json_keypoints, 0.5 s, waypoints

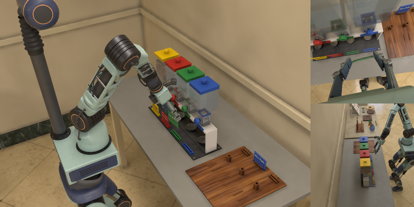R 434 58 979, 38 1 -92, 8 -100 2, 79. Base. Camera -153 -1119 1945, 32 76 -57, 89 -44 -8
{"arm": {"points": [388.3, 56.3, 1089.3, 430.3, 106.8, 977.5, 438.2, 8.4, 979.5]}, "base": [0.0, 0.0, 0.000]}

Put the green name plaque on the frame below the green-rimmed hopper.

{"arm": {"points": [420.0, 115.9, 1000.9, 461.0, 167.0, 890.1, 462.4, 74.0, 886.8]}, "base": [0.2, 0.2, 0.000]}
